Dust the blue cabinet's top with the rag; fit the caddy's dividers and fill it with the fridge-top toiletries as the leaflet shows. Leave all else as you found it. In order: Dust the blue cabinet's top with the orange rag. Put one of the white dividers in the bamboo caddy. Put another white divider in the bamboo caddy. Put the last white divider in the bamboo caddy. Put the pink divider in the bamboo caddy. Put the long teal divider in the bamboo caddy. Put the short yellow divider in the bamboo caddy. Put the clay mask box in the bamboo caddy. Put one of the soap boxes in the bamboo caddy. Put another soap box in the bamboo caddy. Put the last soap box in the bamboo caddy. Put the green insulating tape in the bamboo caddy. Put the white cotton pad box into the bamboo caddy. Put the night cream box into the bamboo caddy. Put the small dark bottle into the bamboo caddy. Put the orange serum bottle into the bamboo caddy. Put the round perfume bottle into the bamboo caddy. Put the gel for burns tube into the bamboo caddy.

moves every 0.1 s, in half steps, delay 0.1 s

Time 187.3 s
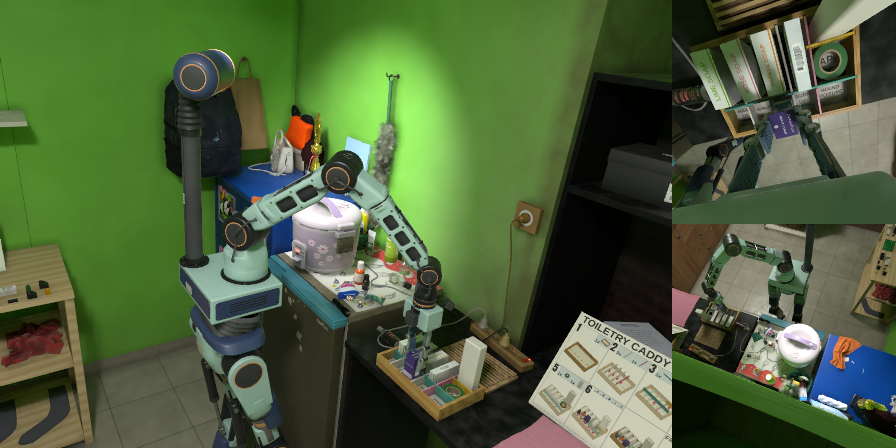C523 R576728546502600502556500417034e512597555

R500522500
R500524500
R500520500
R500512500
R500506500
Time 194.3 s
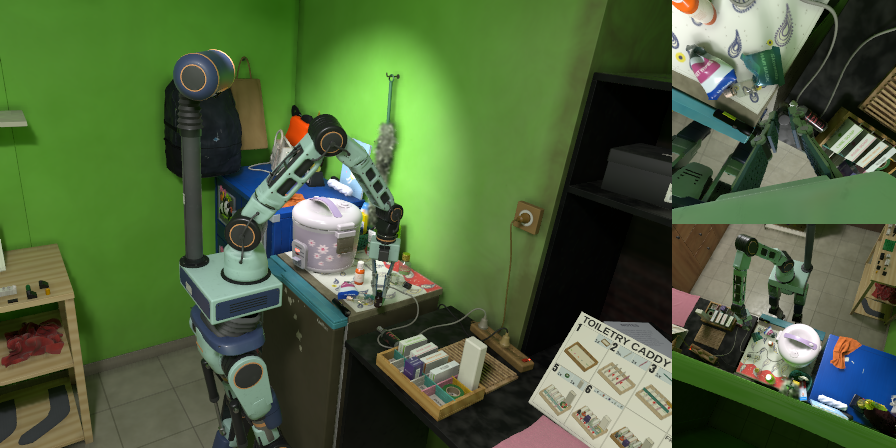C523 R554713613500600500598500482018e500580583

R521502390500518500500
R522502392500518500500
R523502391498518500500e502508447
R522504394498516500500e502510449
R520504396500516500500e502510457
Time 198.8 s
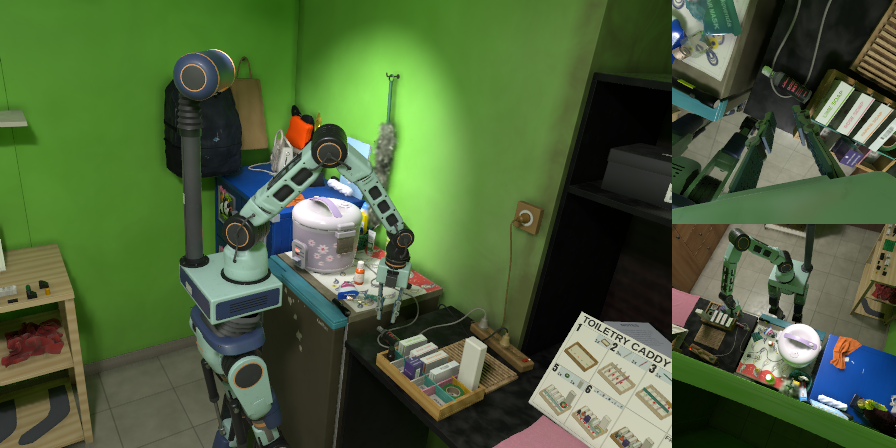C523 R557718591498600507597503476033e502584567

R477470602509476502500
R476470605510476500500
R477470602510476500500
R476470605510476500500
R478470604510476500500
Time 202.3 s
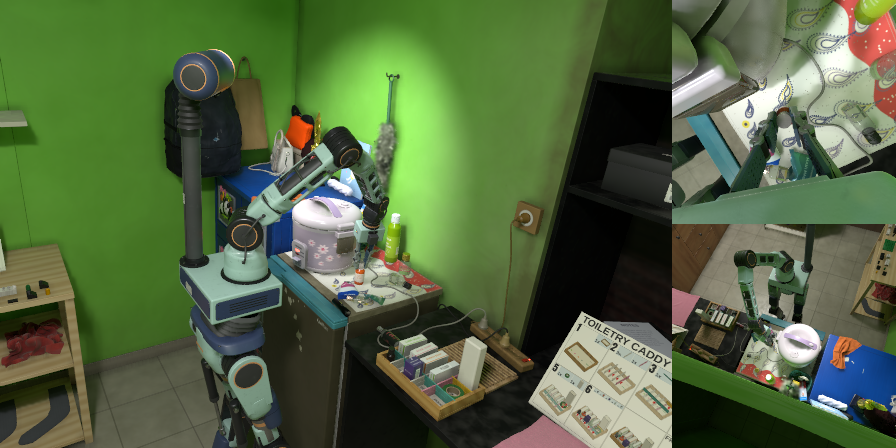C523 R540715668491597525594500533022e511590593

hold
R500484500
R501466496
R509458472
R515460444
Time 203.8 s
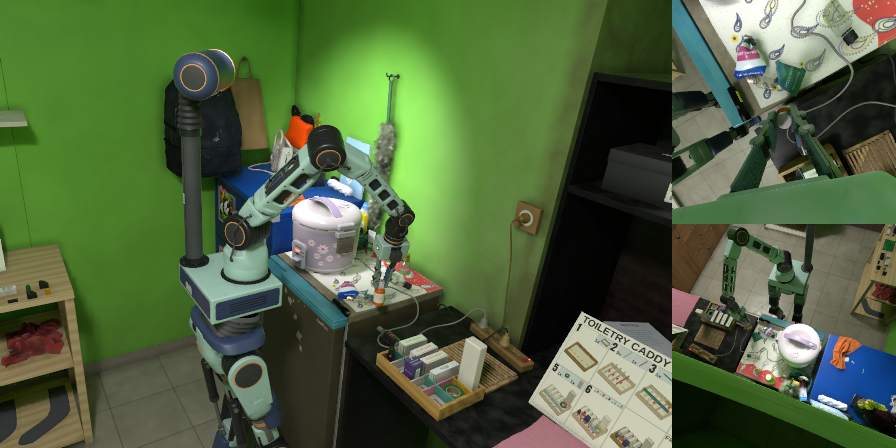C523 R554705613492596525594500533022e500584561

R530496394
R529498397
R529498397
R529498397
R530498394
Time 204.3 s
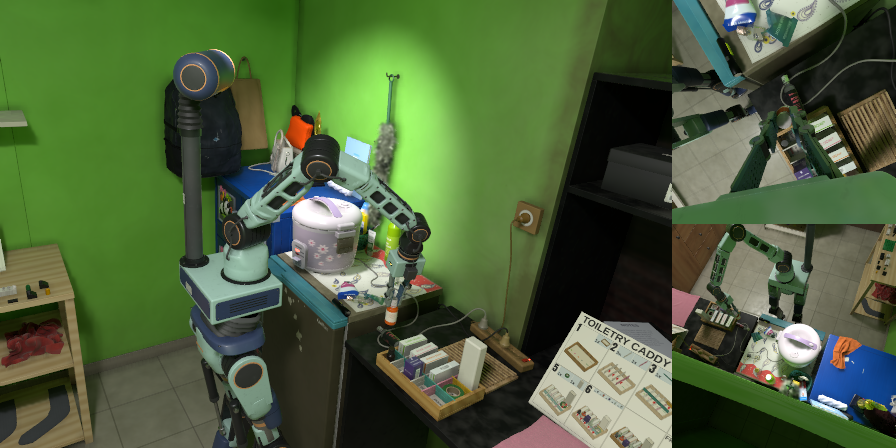C523 R562704584492596525595500532022e497587548

R528498395
R527498397
R525502408
R518514437
R509522472
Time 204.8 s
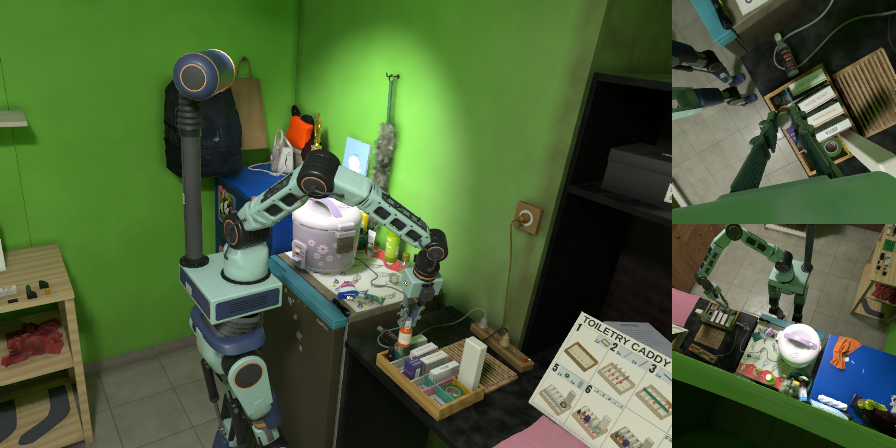C523 R569705557492596525595500532022e497594537

R502518491498500500500
hold
hold
hold
R501510504
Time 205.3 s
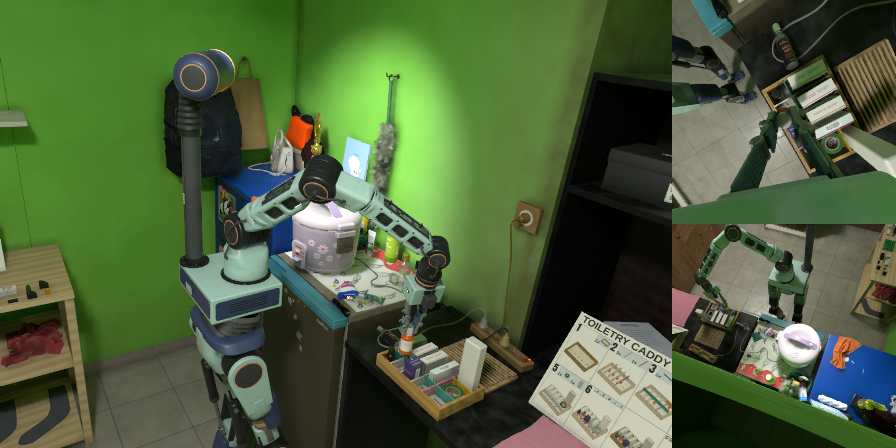C523 R570708555492597524595500532022e499597535

R501524504
R499536504
R501542504
R500540502
R500536500
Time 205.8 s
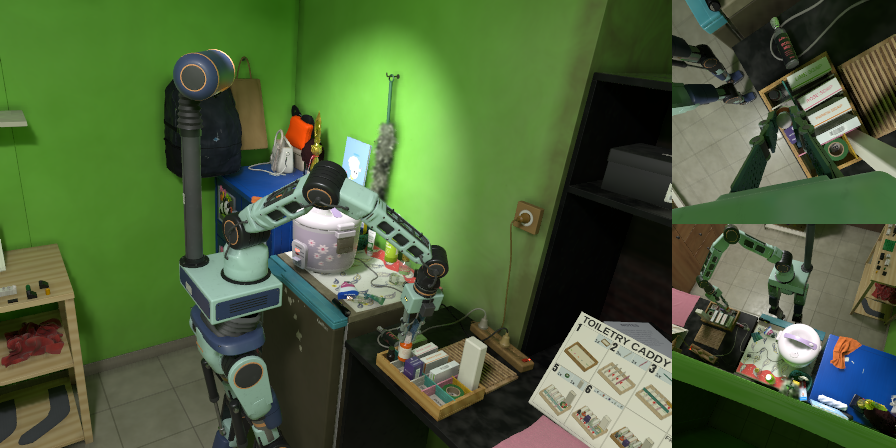C523 R570716556491597525595500532022e501600535

R500528498
R500520500
R500510500
hold
hold
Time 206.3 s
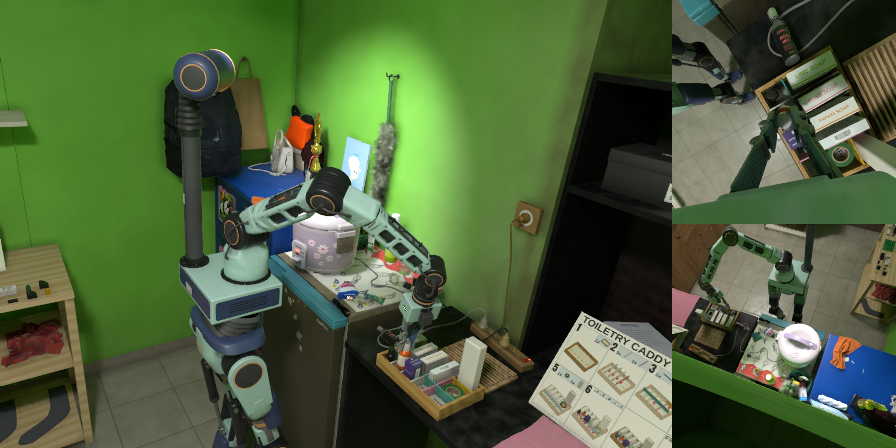C523 R570722556491597525595500532022e503603534

R500506500
R500516502
R500522502
R500524500
R500520498
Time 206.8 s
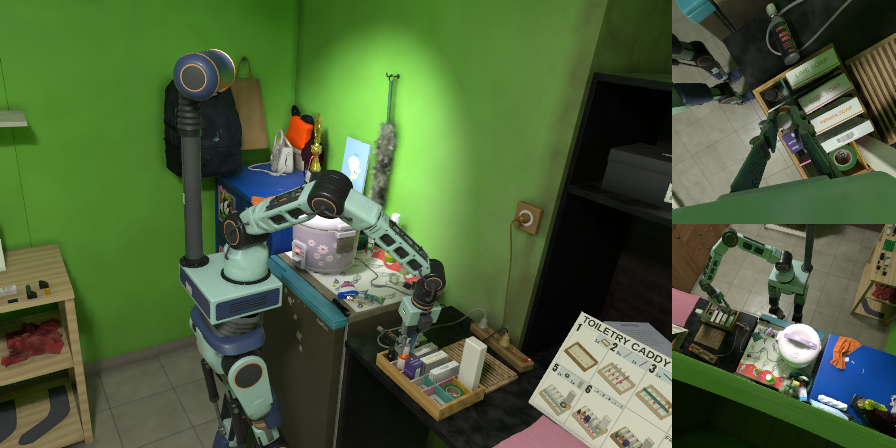C523 R570726556491597525595500532022e505605533

R500512498
R500506500
R500502500500500500511
hold
hold
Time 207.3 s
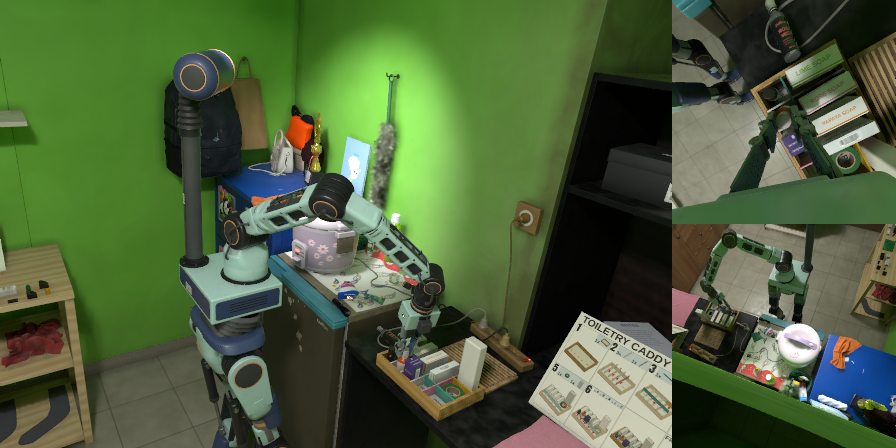C523 R570728556491597525595500532028e506607533

hold
hold
hold
R500484500
R501466504
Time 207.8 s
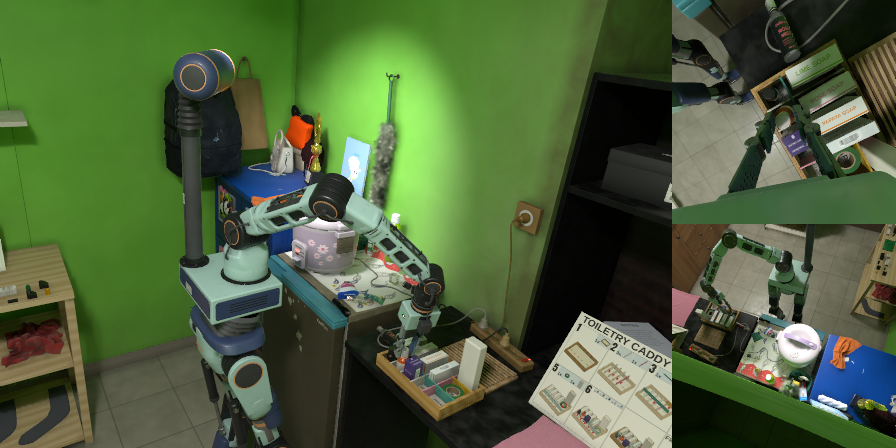C523 R570728556491597525595500532033e506607533

R503450526500502498500
R504444552500506500503
R508458580500508500503
R511476598500510500500e512480540
R511484610500512500500e517484546
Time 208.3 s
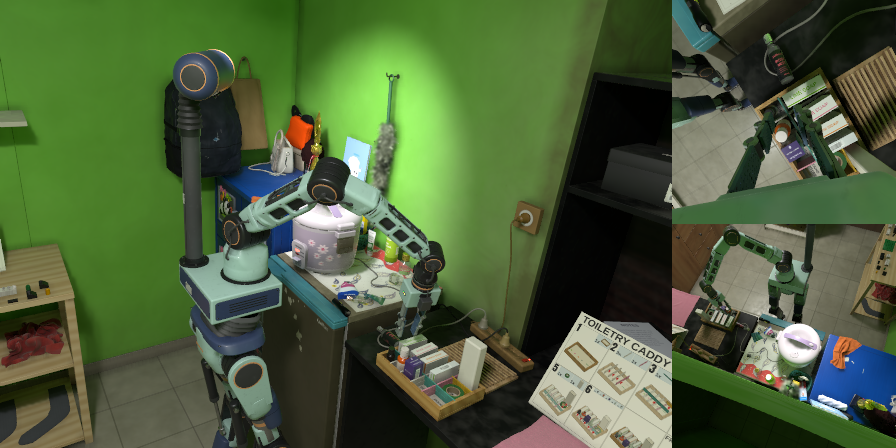C523 R571716569493597525596499528036e504599539

R513484606500512500500
R511484608500512500500
R513484608500512500504
R511484608500512500500
R511484608500512500500
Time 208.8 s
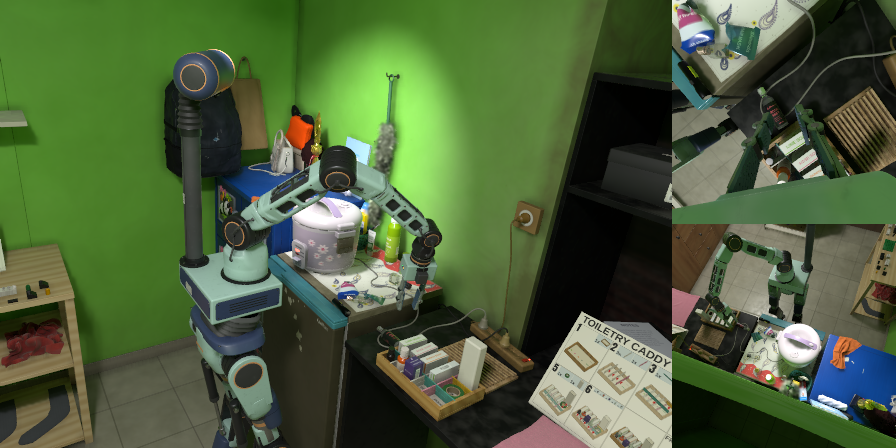C523 R575712599496597525599500517040e509595553

R513484608500512498500
R513484606502512498500
R511484606502512500500
R511484610502512500503
R513486608500512500503
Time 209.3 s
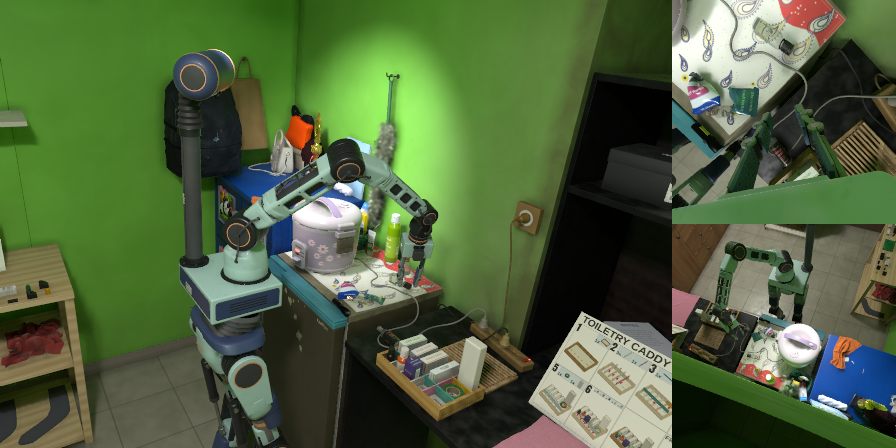C523 R578707628498597525600500505040e514594570

R511484608502512500500
R511484608502512498500
R513484608502512498500
R512484612502512498500
R511486608500512500500
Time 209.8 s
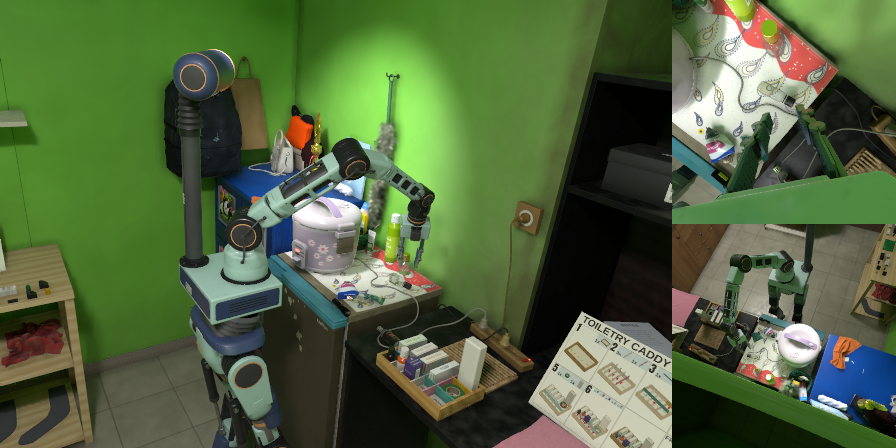C523 R581703658501597525600500494043e518597589

R511484606502512500500
R513486608502512498500
R512498602502512498500
R509512588502510498500
R507524558
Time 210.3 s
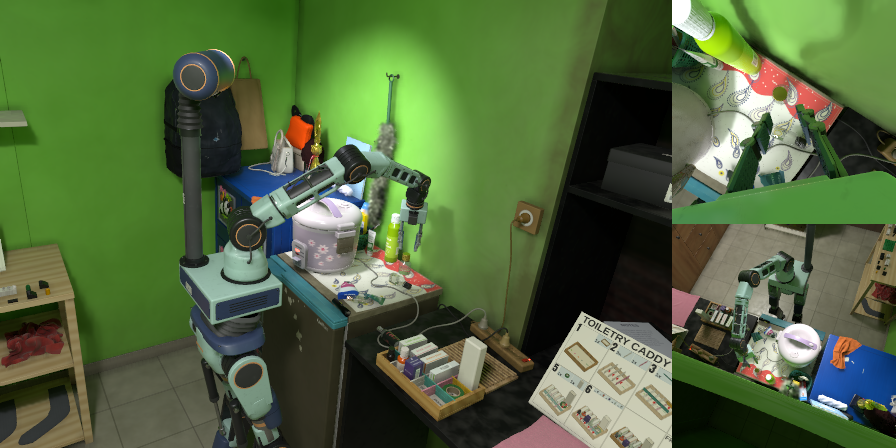C523 R584701686504597525598501483043e520606609

R505530527
R504520507
hold
R500500498
hold
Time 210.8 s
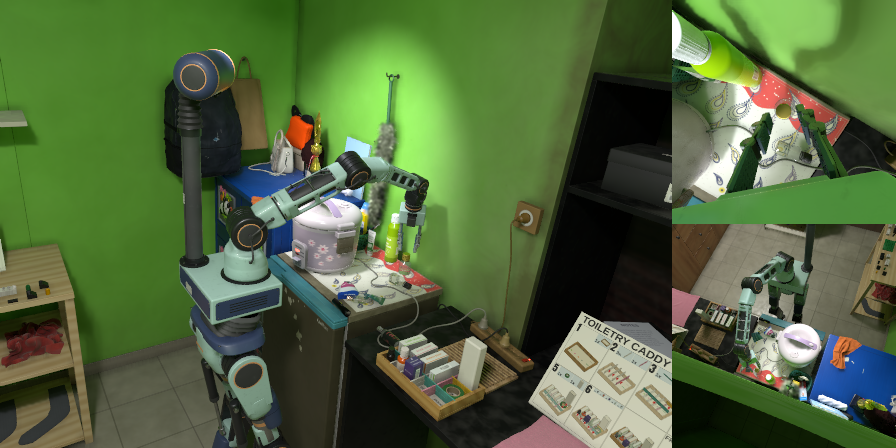C523 R585705692505597525598500481043e521613616

hold
hold
R501514504
R502530508
R502542512
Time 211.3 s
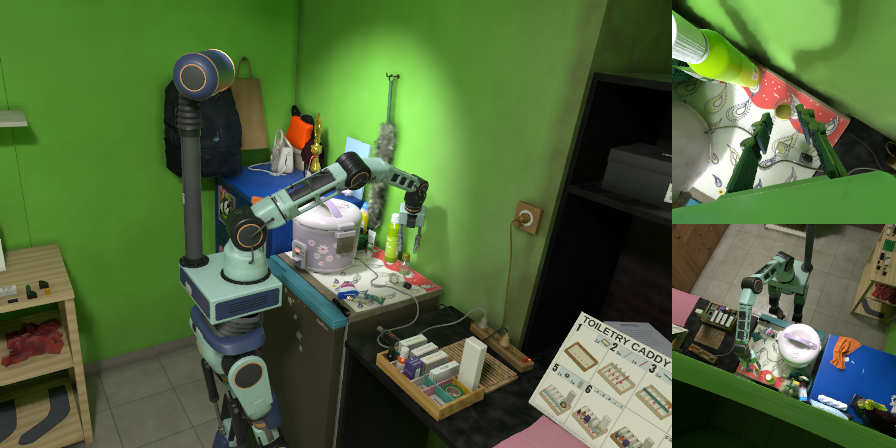C523 R585708692505597526598500481043e521613616

R502542512
R500538510
R502528508
R501516504
hold
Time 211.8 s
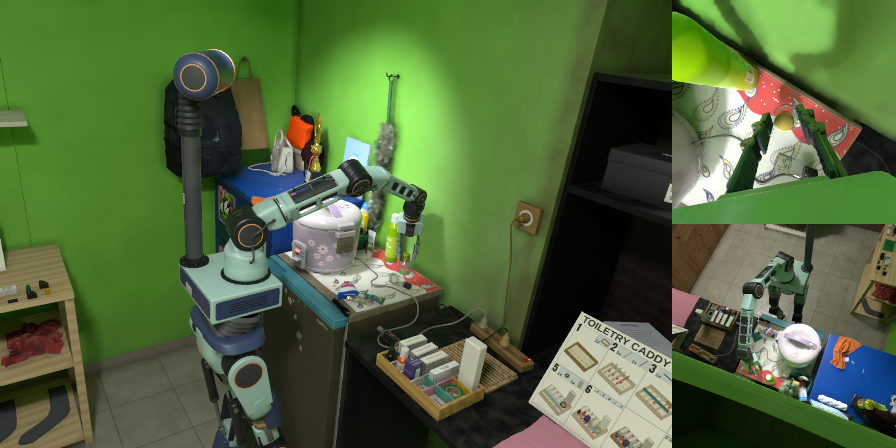C523 R586717695505597526598500481043e523620619

hold
R500500500500500500460
R500500500500500500460
R500500500500500500460
hold
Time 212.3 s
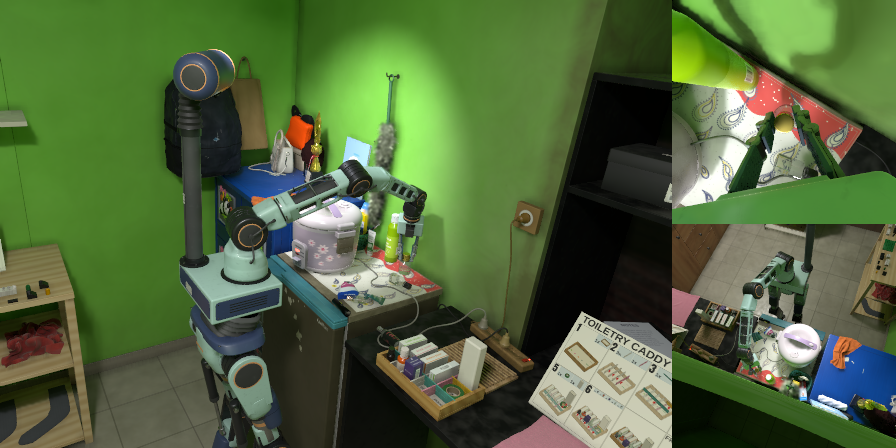C523 R586717695505597526598500481029e523620619

hold
hold
R500484500
R501464496
R500438480
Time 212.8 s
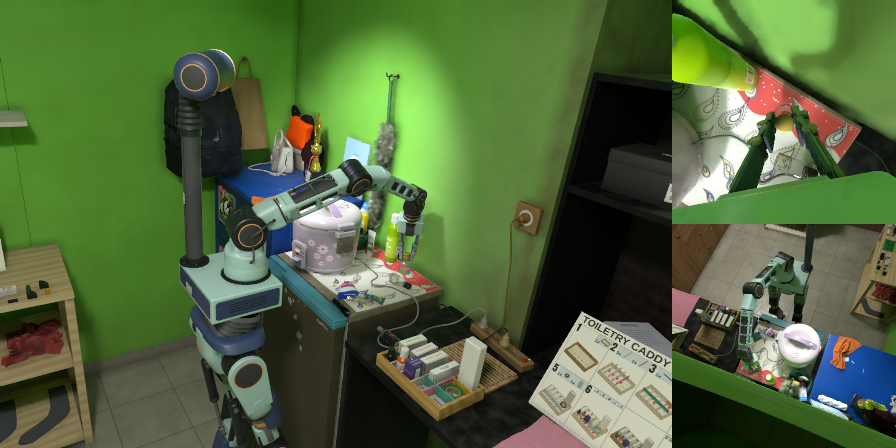C523 R586716695505597526598500481028e523620619

R500426457
R502448426e496446440
R503482402e501454424
R505500389
R503498389
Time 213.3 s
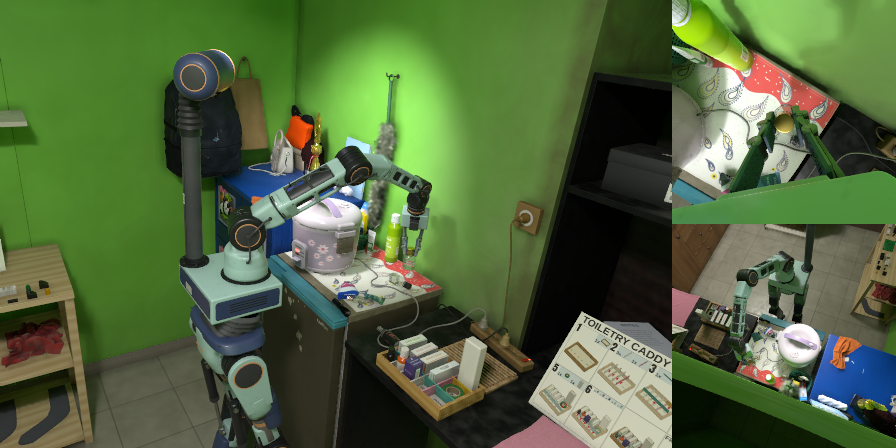C523 R586704677506596526598499481028e521606606

R503498389498500502500
R503500389
R504500387
R503500389
R503500389
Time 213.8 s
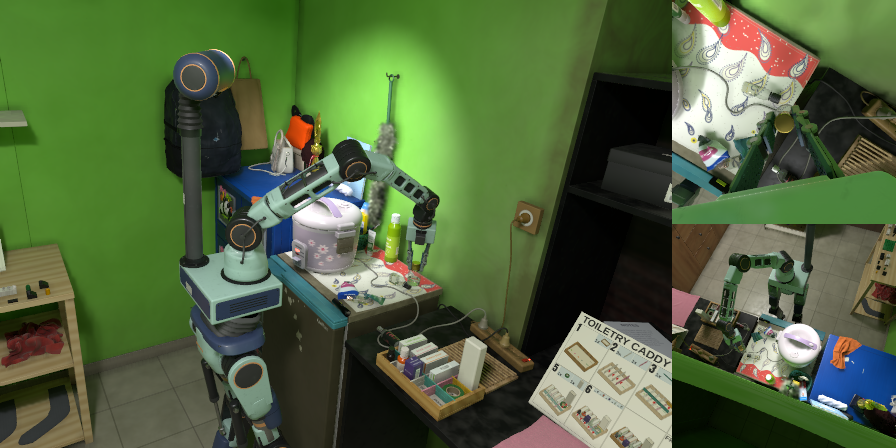C523 R587704649505596526598500481028e518597586

R505500389
R503498391
R503498389
R504500387
R505500389
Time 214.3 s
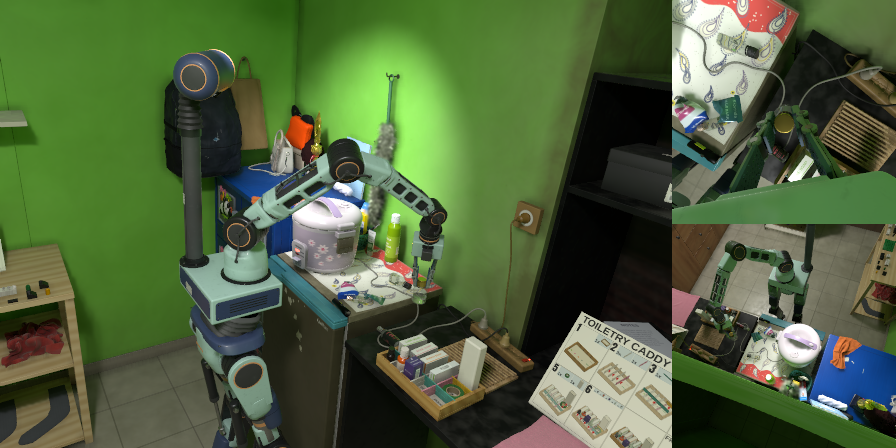C523 R588704616505596526598499481028e513594570

R503500389
R503500389
R503500389e487510443
R503500391
R504500387
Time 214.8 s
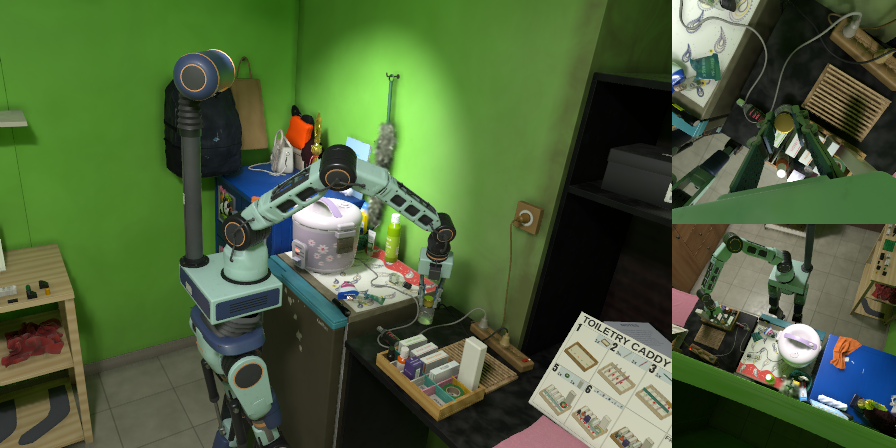C523 R589704586505597526598500481028e509594555

R505500389
R503500391
R503498389
R503500389
R505500391498500502500
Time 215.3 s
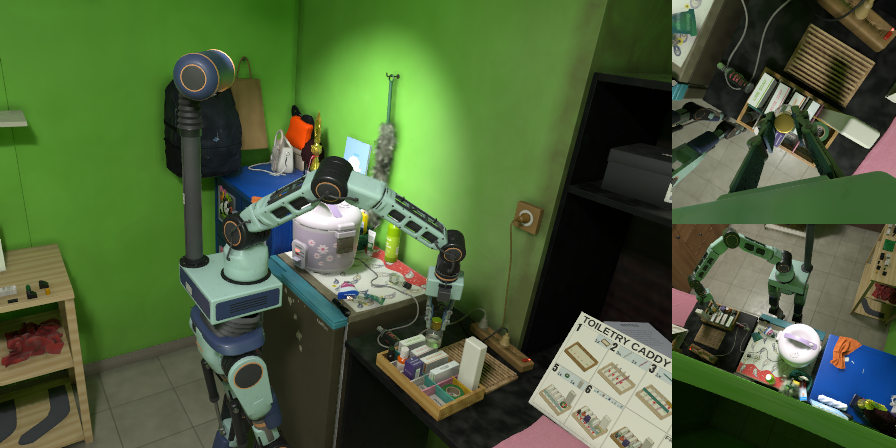C523 R589704555505596526598500481028e506599542

R505500389
R504504395
R504526405
R504548428
R502550459
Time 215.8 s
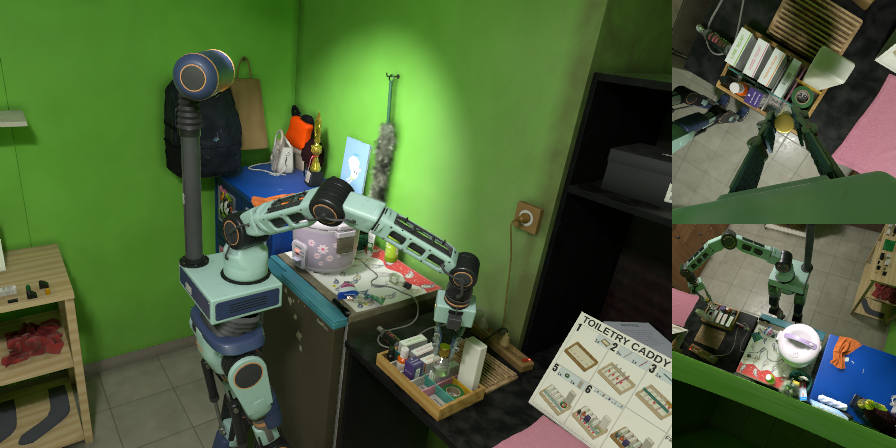C523 R590708528504597526598501482028e506609532

R501538484
R500520498
hold
hold
hold
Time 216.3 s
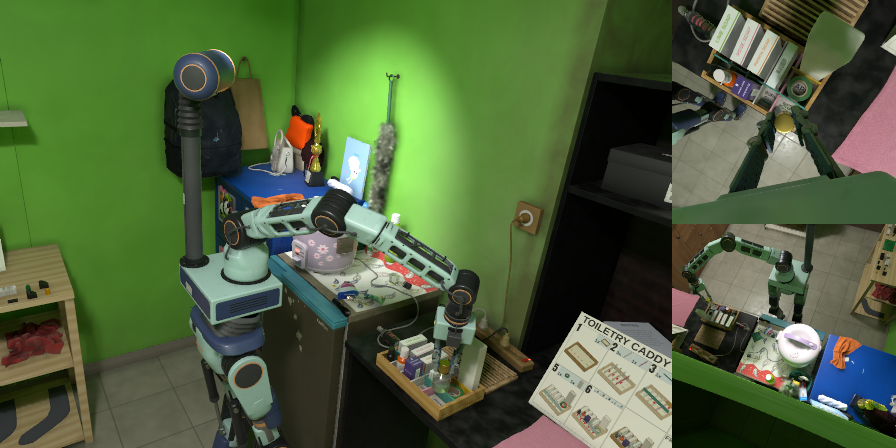C523 R590715524505597525598500481028e508615529

R500510502
R500520502
R500528502
R500526502
R500524500
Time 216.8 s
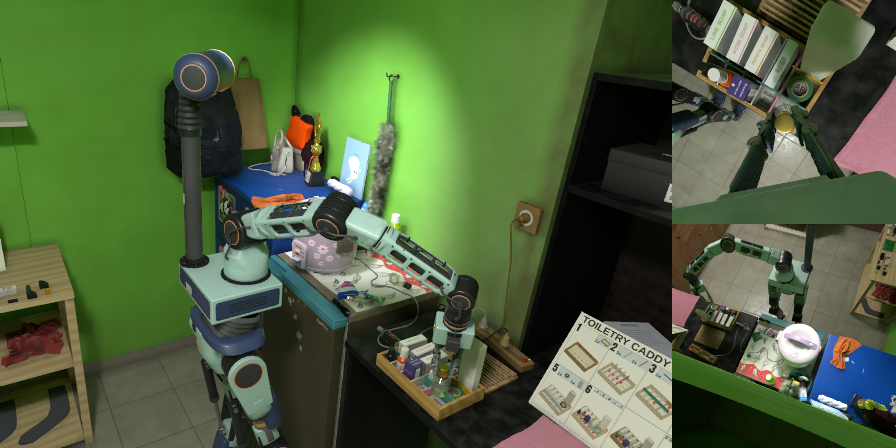C523 R590719524505597525598500481028e509617529

R500518500
R500510498
hold
hold
R500498500
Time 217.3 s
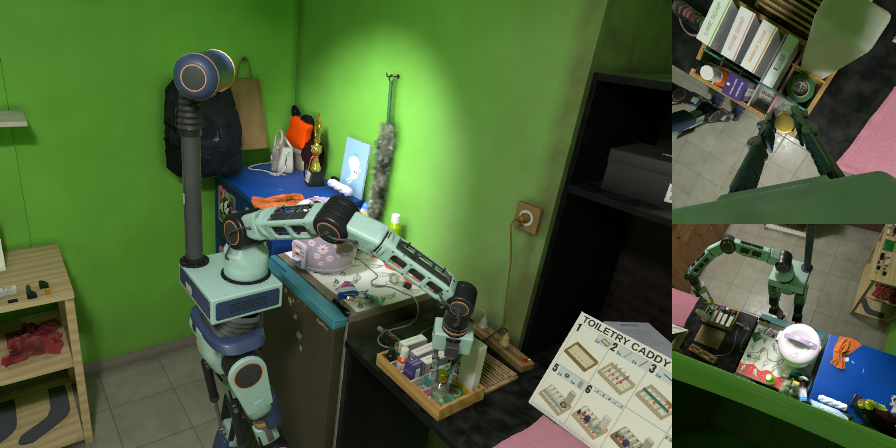C523 R590723524505597525598500481028e510619528

R500500500
R500506500
R500516500
R500522500
R500524500
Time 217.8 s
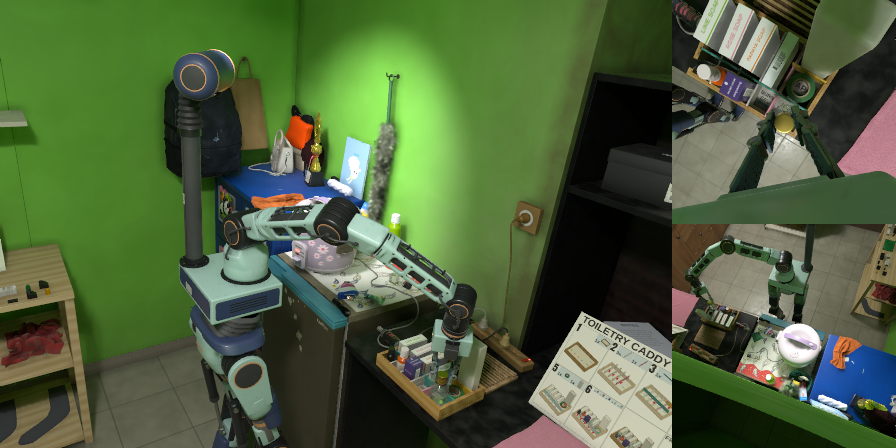C523 R591725524504597525598500481028e510620528

R500518500
R500512500
hold
R500502500500500500511
hold
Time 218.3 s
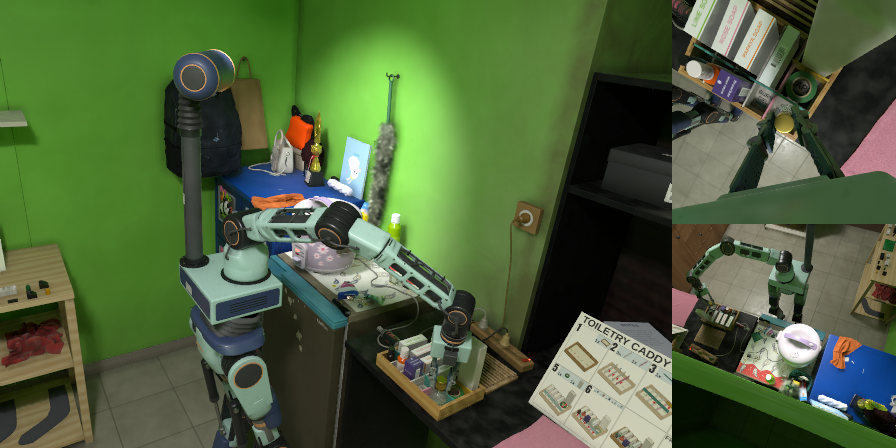C523 R591729524505597525598500481028e511622528

hold
hold
hold
hold
R500484500
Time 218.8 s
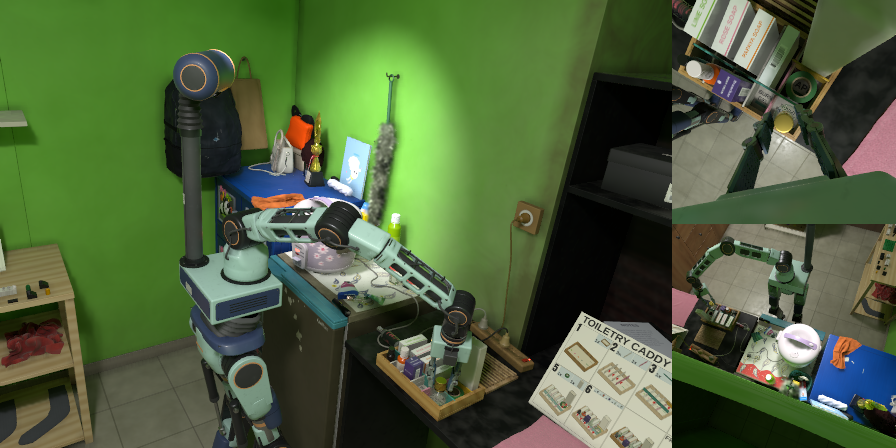C523 R591729524505597525598500481039e511623528

R499466504
R494450522502498500500
R490446545
R488458572500496500500e485448519
R484478595500492502500
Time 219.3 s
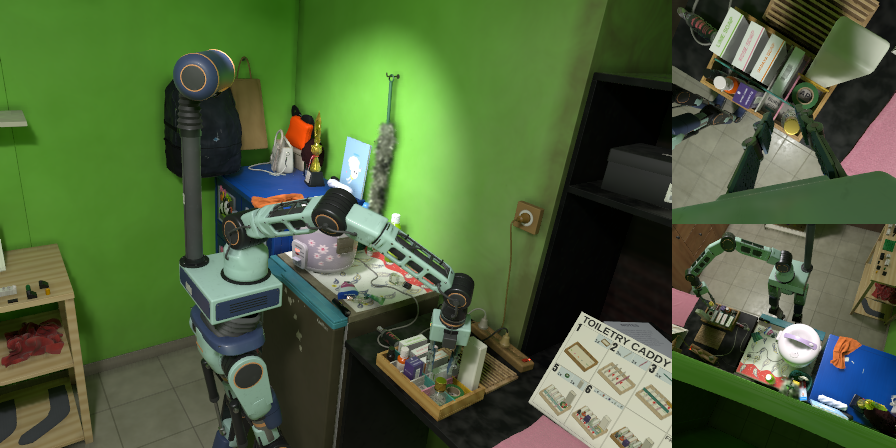C523 R589720529505596526598500482039e508615530

R482488605502492502500
R482488605502492502500
R480488604502492502500
R480488606502492502500
R482488605502492500500
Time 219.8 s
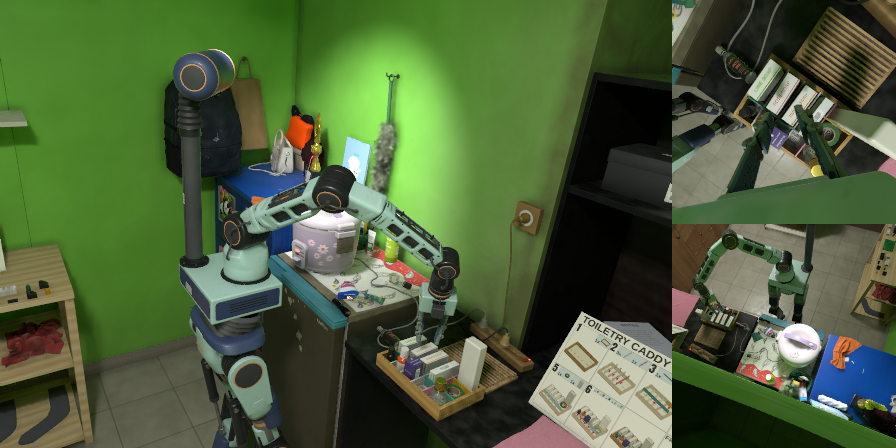C523 R584715559502596527599501490039e507603538

R482488605502492500500
R480488604504492501500
R480486606504492501497
R482488603502492502500
R482488607502492500500
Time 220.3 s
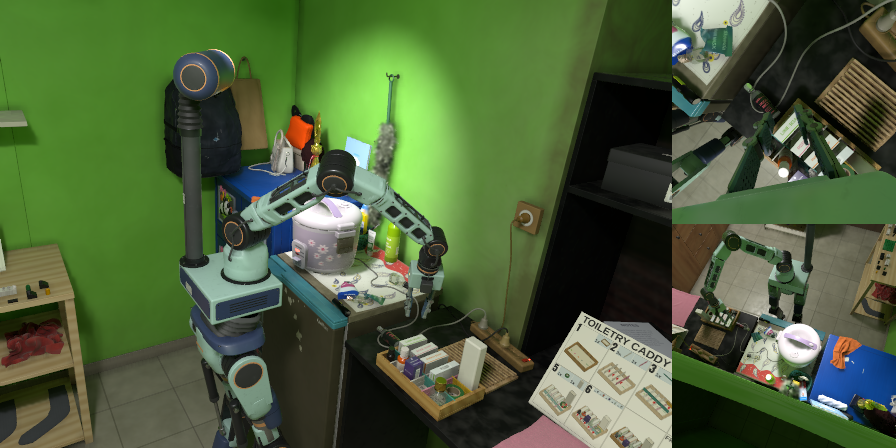C523 R579711588500596529600501497036e508596549

R482488603502494500500
R481486602502494502500
R480486606502492502500
R482488603502492500500
R482488603504492499500e512500538
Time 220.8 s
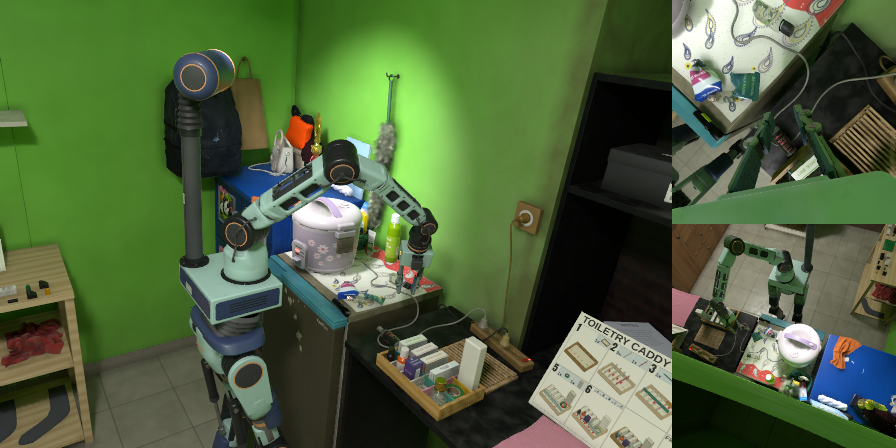C523 R574708617497595530600502504036e510593562

R481488602504492499500e512504538
R482488603502492500500e513504546
R480488608502492500500e512504553
R482488603502494500500
R483488601504494499500
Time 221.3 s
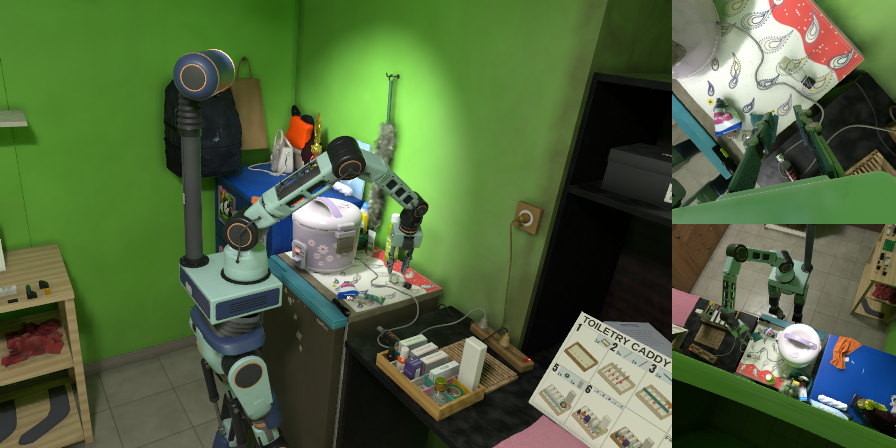C523 R569705646495595531599502511036e514593575

R482488605504492499500
R480488606504492499500
R482488603504492499500
R482488605504492499500
R482488605502494500500
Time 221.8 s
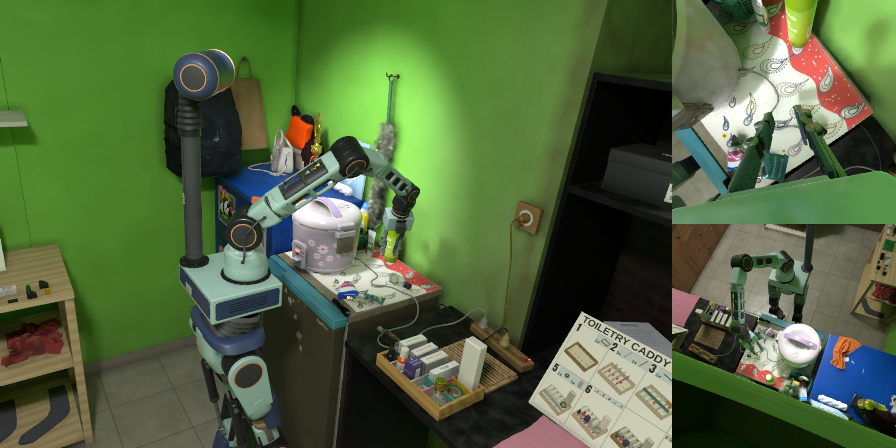C523 R564701674493594533598501519036e517596590

R480488606502494500500
R480486606504492499500
R482488603504494499500
R482488603504494499500
R480490606504492499500
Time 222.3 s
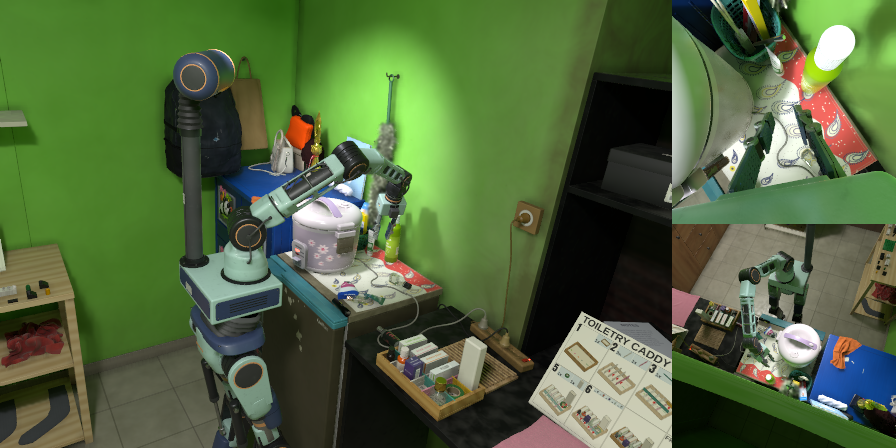C523 R559698703490593534597501525036e518604609

R482502597504494499500
R486516582504496499500
R490526553
R493528528
R498518509
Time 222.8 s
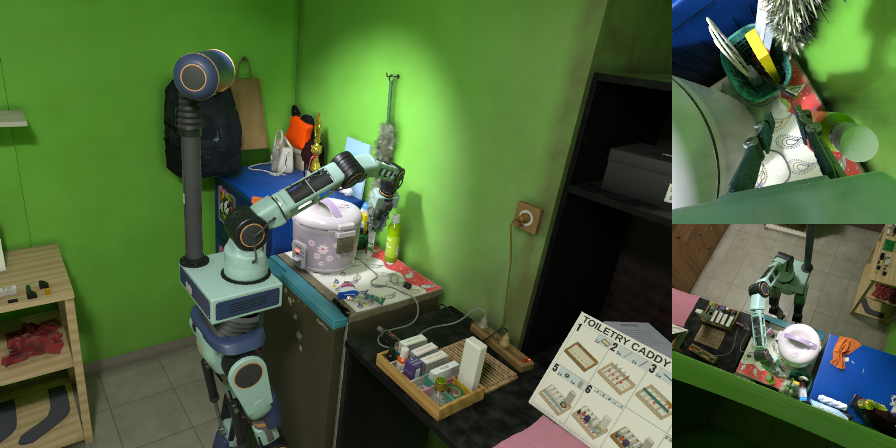C523 R555701724488593535596501529036e517616627

hold
hold
hold
R499510504500504500500
R496522509500508500500
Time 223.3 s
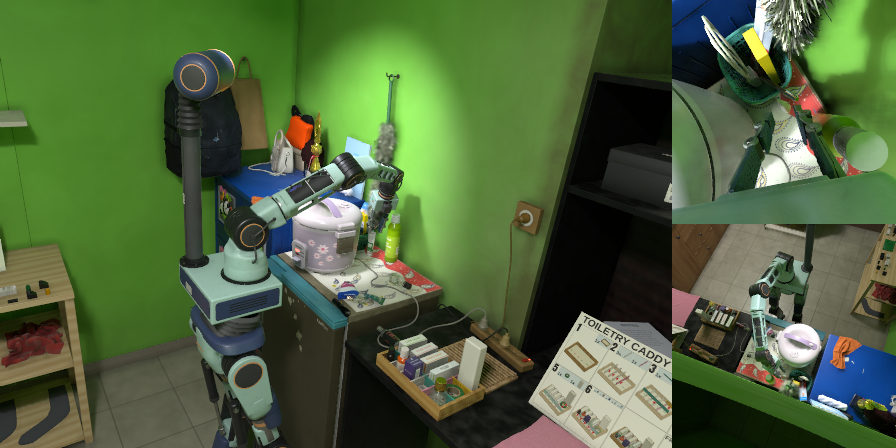C523 R555703725489593536596500529036e517617627

R494530513500508500500
R494532513500506498500
R496528511
R498522509
R499512504
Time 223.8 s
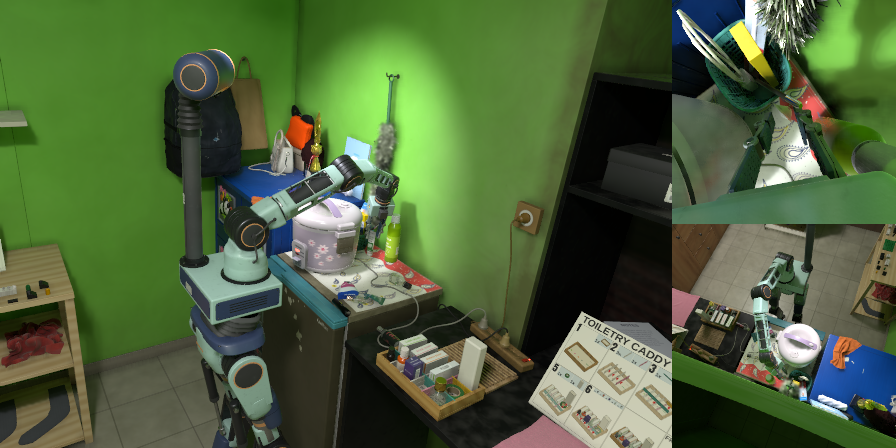C523 R554711728491593536597500524036e517620630

hold
R500500500
R502500500500500500464
hold
hold
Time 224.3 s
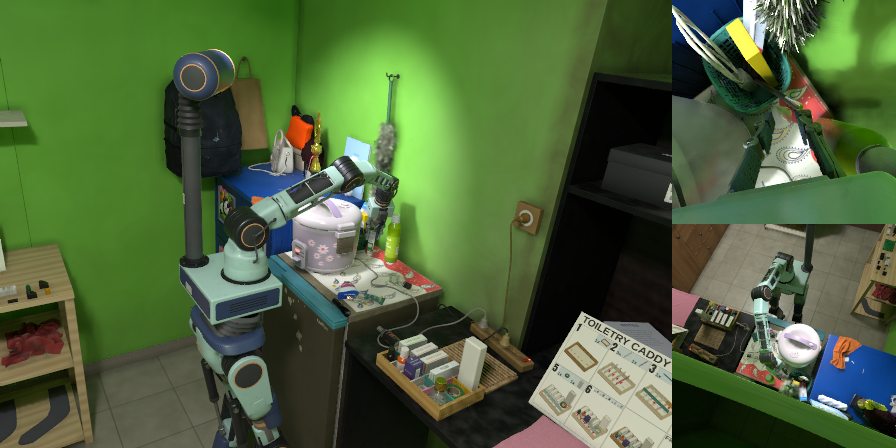C523 R554712728491593536597500524036e517621631

hold
hold
hold
hold
hold
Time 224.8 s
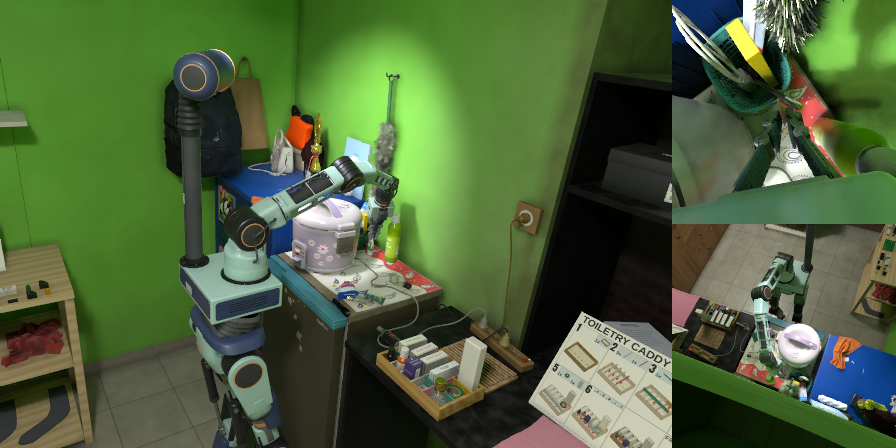C523 R554712728491593536597500524011e517621631

R500482498
R499462494
R497430486
R497414476
R504424448500502502500
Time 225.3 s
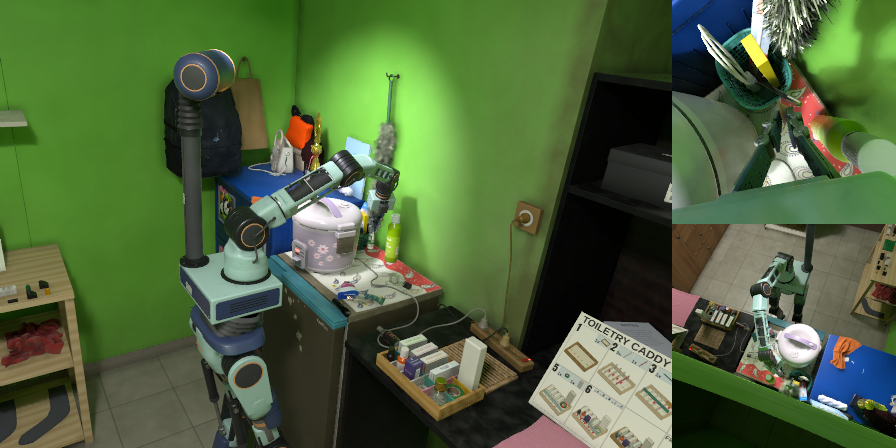C523 R554701726492593536597499524011e516616628

R509454421500506502500e504440428
R515480401500506502500
R517496391498506502500
R517504389498506500500
R517504389498506500500
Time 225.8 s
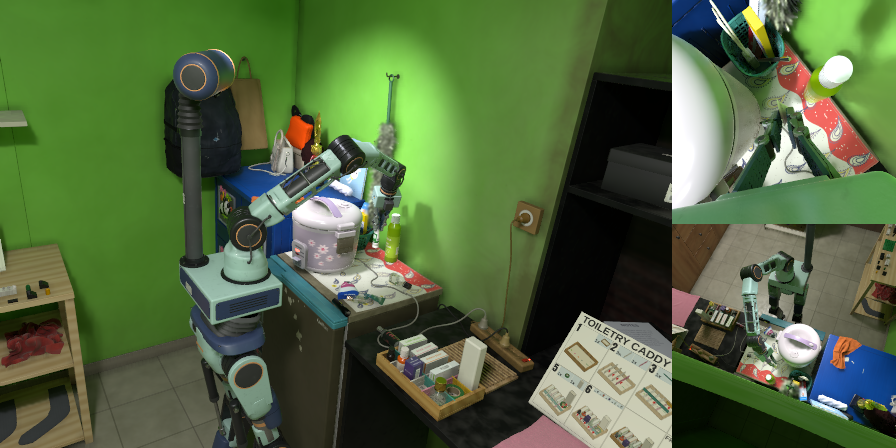C523 R557692702493593537598500518011e515600610

R515504391498506502500
R517504391498508502500
R519504388498508500500
R517504389498506500500
R515504391498506502500
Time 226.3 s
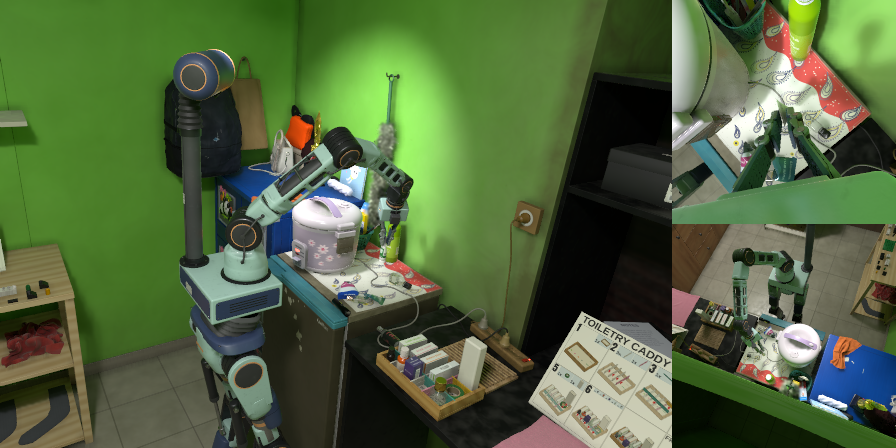C523 R561693672496593537599499511011e511590589

R517504391498506502500
R517504391498506500500
R517504389498508500500
R517504391498508500500
R517504391498506500500e484498440
